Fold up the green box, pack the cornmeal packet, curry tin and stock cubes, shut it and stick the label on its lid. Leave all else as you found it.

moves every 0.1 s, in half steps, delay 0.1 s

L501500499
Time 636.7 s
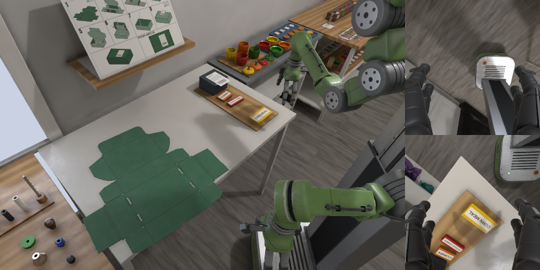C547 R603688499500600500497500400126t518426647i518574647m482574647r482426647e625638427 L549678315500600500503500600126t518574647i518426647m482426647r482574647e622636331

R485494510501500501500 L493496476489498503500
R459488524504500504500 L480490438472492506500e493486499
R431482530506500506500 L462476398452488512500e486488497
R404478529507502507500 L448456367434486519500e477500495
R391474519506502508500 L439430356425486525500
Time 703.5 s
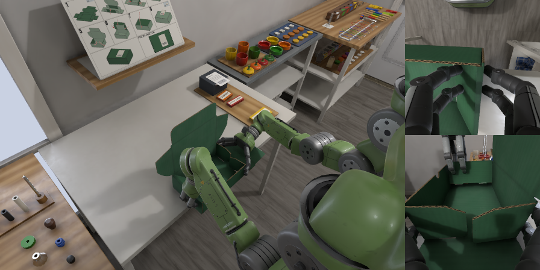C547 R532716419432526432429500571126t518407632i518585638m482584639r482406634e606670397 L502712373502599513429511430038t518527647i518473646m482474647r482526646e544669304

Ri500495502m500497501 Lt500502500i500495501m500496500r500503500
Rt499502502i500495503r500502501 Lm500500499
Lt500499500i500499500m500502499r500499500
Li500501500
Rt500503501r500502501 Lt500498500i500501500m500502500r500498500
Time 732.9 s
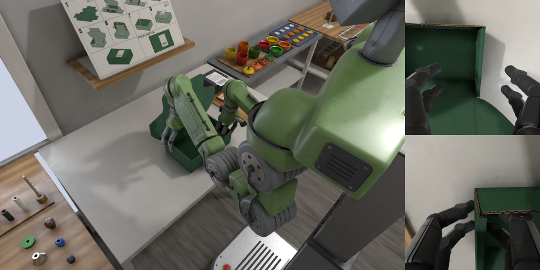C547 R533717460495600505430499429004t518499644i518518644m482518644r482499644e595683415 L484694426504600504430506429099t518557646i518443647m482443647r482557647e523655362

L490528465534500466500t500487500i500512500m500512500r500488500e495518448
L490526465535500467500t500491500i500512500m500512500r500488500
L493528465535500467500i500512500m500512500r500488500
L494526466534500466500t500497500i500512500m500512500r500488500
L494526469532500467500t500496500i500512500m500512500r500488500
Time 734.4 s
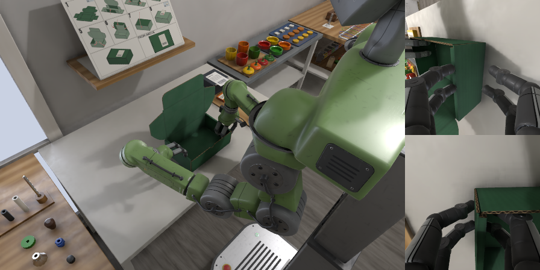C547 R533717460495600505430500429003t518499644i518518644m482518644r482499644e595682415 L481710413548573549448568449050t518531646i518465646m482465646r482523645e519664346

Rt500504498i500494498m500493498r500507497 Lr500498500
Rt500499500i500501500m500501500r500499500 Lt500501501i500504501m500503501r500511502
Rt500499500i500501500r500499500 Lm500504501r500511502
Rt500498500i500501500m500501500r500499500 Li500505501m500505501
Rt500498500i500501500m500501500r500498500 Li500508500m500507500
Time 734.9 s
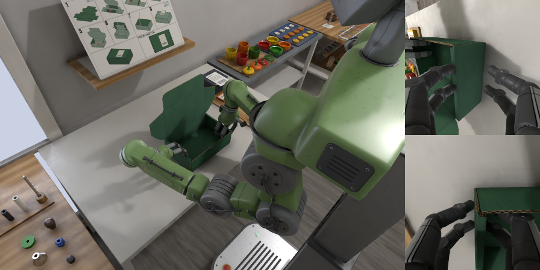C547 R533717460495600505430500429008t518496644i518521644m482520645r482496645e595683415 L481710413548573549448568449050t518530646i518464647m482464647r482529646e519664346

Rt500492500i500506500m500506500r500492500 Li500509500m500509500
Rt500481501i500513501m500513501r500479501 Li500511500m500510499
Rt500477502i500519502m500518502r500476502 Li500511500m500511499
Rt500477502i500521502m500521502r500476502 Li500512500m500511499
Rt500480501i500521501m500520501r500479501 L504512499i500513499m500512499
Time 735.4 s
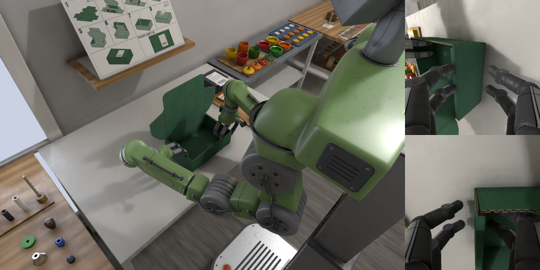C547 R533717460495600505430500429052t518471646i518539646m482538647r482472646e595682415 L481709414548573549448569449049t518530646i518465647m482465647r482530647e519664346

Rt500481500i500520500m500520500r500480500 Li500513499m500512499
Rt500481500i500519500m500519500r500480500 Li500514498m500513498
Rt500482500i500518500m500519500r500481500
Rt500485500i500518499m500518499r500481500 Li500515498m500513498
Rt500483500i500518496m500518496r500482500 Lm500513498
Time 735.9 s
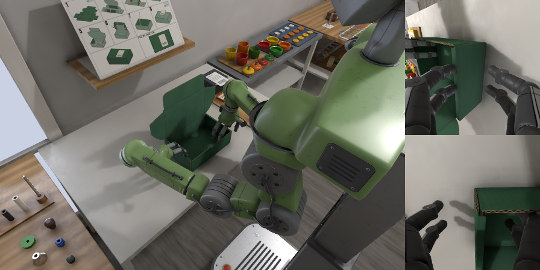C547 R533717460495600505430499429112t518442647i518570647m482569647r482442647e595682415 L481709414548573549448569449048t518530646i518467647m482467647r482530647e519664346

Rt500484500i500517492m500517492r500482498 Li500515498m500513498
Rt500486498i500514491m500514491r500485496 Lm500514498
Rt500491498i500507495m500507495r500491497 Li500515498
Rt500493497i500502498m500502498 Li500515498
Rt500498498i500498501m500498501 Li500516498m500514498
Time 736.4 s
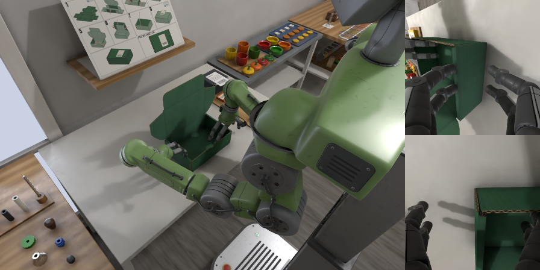C547 R534717460494600505430499429126t518422645i518587638m482586639r482422644e595682415 L481709414548573549448569449047t518530646i518468647m482468647r482530647e519664346

Ri500497503m500497503
R499494499i500496503m500496503 Lm500514498
R497462497i500495503m500495503
R497426494i500495503m500495503 Li500516497
R500414497i500496502 Lm500514498
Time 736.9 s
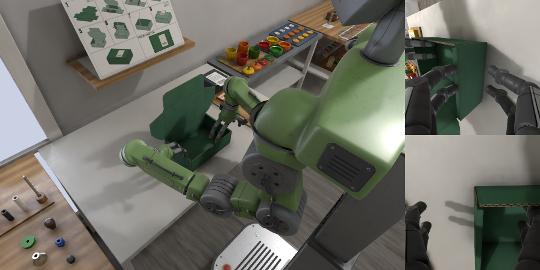C547 R533709459494600505430499429126t518422643i518582642m482581642r482421644e594678416 L481709414548573549448569449046t518530646i518468647m482469647r482530647e519664346

R510422504
R530444521500502497500
R550466538
R566484553
R575494560499500499500
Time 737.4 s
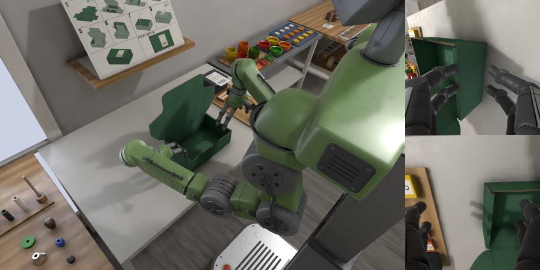C547 R544696466495600505429500429126t518422643i518579643m482579644r482421644e598666416 L481709414548573550448569449045t518530646i518469646m482469647r482530647e519664346

R578500563
R577500562 Li500516497
R578500560500500497500
R580500562 Lm500513497
R578500563500502497500
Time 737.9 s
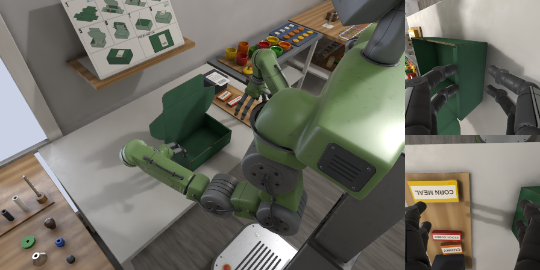C547 R564696481496600503429499429126t518422643i518579643m482579644r482421644e602665419 L482709414548573550448569449045t518530646i518469646m482470647r482530647e519664346

R574504559
R560518548500500497500 Li500515498
R541532532 Lm500512498
R520524517
hold
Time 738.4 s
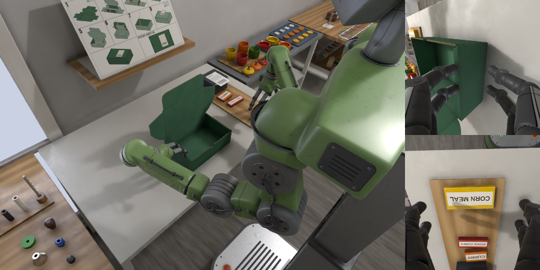C547 R580701494497600502429499429126t518422643i518579643m482579644r482421644e604668426 L482709414548573549448569449045t518530646i518470646m482470646r482530647e519664346

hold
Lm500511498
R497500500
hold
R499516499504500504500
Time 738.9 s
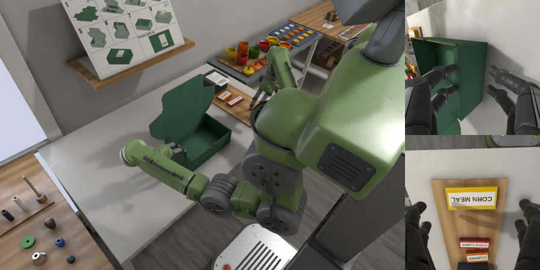C547 R580701494497600502429500430126t518422643i518579643m482579644r482421644e604668426 L482709414548573549448569449045t518530646i518470646m482470646r482530647e519664346

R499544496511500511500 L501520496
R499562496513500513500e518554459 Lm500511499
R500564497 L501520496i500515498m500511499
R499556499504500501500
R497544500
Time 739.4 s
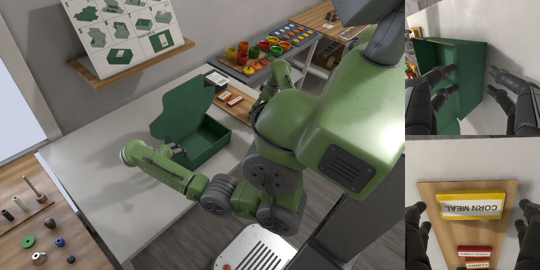C547 R580715494490599510429500430126t518422643i518579643m482579644r482421644e607679418 L481709414548573550448569449046t518530646i518469647m482469647r482530647e519664347

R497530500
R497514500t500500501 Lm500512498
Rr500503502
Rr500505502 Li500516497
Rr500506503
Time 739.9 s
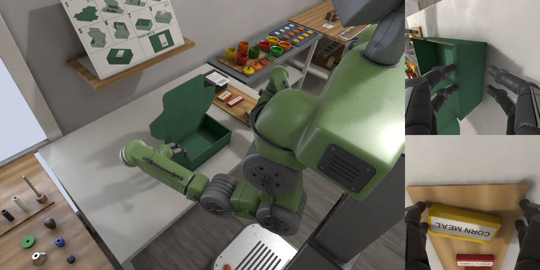C547 R580719494490599511429500430126t518421644i518579643m482579644r482419643e607680417 L481709414548573550448569449046t518530646i518469647m482469647r482530647e519664347

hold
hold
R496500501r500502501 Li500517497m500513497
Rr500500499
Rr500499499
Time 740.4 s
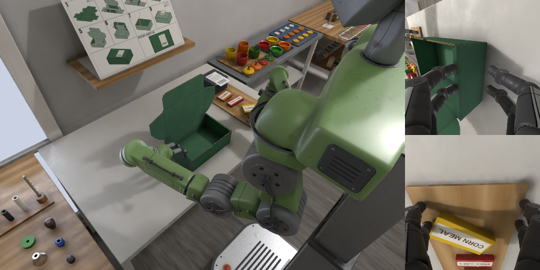C547 R580719494490599510429500430126t518421644i518579643m482579644r482423644e607680418 L481709414548573550448569449046t518530646i518469647m482469646r482530647e519664347

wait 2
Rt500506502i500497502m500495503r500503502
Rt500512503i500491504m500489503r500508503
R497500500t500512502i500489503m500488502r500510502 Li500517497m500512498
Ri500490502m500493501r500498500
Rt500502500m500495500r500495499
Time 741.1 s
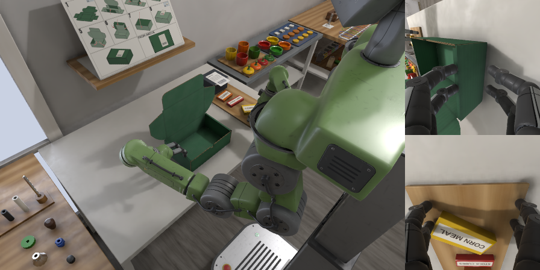C547 R580719494490599510429500430121t518433647i518570647m482568647r482429646e607680418 L481709414548573549448569449045t518530646i518469647m482470646r482530647e519664347

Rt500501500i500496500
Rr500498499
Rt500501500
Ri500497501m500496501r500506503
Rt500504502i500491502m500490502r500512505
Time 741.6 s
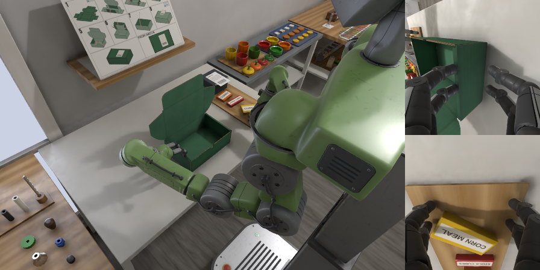C547 R580719494490599510429500430113t518435647i518564647m482563647r482423645e607680418 L481709414548573550448569449045t518530646i518469647m482470646r482530647e519664347

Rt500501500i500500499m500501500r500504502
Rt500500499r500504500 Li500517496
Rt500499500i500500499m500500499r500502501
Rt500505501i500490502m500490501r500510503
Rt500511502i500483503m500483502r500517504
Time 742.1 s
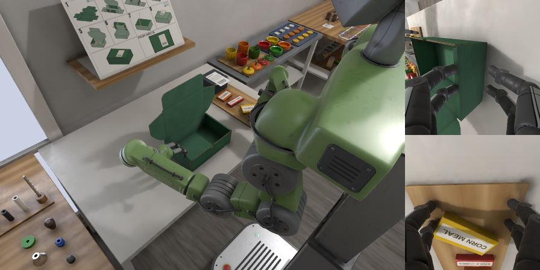C547 R580719494490599510429500430109t518436647i518561647m482561647r482430648e607680418 L481709414548573550448569449045t518530646i518470646m482470646r482530647e519664347

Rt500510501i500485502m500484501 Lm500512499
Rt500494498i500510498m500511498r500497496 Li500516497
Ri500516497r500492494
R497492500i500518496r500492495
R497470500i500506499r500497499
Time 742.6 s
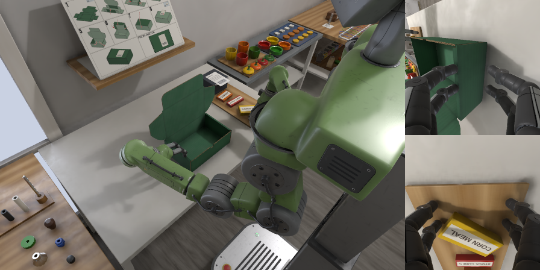C547 R580719494490599510429500430113t518436647i518565646m482562647r482437646e607680418 L481709414548573550448569449045t518530646i518469646m482469647r482530647e519664346

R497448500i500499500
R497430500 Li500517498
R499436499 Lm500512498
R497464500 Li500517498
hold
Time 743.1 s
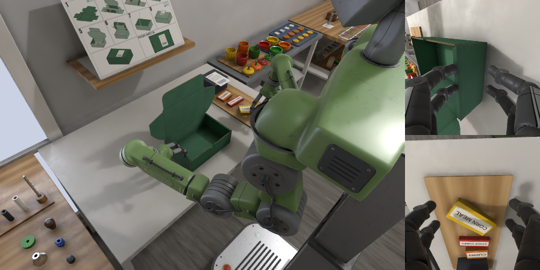C547 R580705494490599511429500430113t518436646i518565646m482564646r482436647e606675420 L481709414548573550448569449046t518530646i518469647m482469647r482530647e519664346

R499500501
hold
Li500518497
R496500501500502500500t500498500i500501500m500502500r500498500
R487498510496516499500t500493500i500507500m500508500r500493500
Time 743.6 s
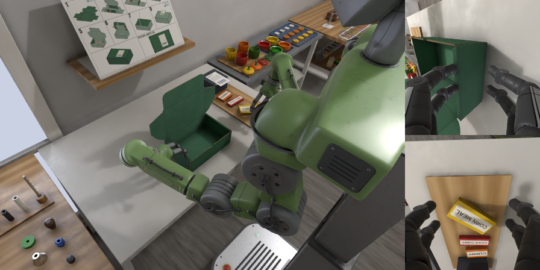C547 R579704494490599510429500430114t518435646i518565646m482564646r482435647e606674421 L481709414548573550448569449046t518530646i518469647m482469647r482530647e519664347

R476494519494534497500t500490499i500512498m500513498r500488498
R473490524494542497500t500488497i500512497m500512497r500489497 Li500518496
R472490526494544497500t500493498m500507498
R472492526494544497500t500496499i500504499
R471492524494544497500
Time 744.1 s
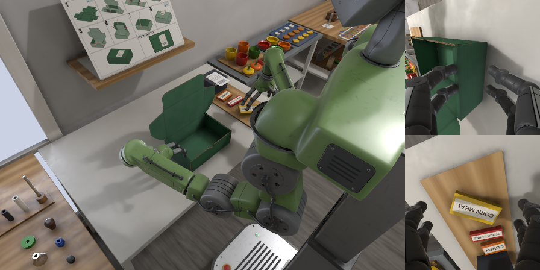C547 R573702500496600507408499461126t518421644i518579644m482579644r482422644e602667429 L481709414548573550448569449045t518530646i518469646m482470647r482530647e519664347

R472490526494544497500r500499500
R473490524494542497500
R483494514497526497500
R493498504
hold
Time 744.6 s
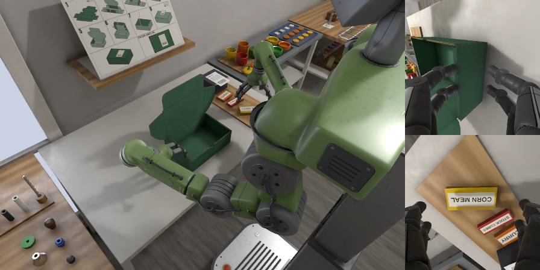C547 R568701505500600503401500489126t518421644i518579644m482579644r482421644e597662436 L481709414548573550448569449045t518530646i518469646m482470647r482530647e519664346

hold
R499532493
R499562490
R499568493
R497560497 Lm500512497
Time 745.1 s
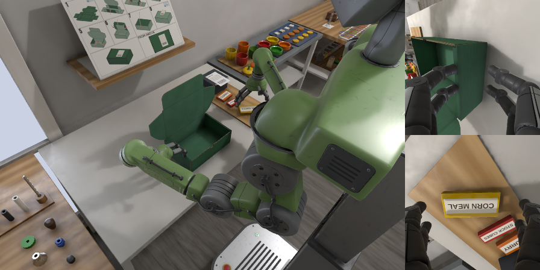C547 R568711504500600503401500488126t518421644i518579644m482579644r482421644e598667434 L481709414548573550448569449045t518530646i518470646m482470647r482530647e519664347

R499548499
R499538499 Li500517497
R499520499 Lm500511498
R497506500
hold
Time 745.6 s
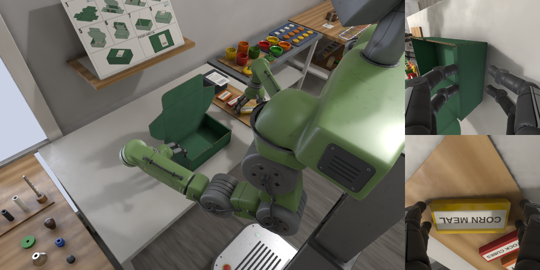C547 R568719504500600504401500488126t518421644i518579644m482579644r482421644e599671433 L481709414548573550448569449045t518530646i518470646m482470646r482530647e519664347

hold
Rt500504502i500496502m500496502r500503502 Lm500511499
Rt500510503i500491503m500491503r500509503
Rt500513502i500487502m500487502r500513502 Lm500511499
Rt500509501r500511501 Li500516497
R499500499t500496499r500505500
Rt500491498i500497501m500498501r500502501
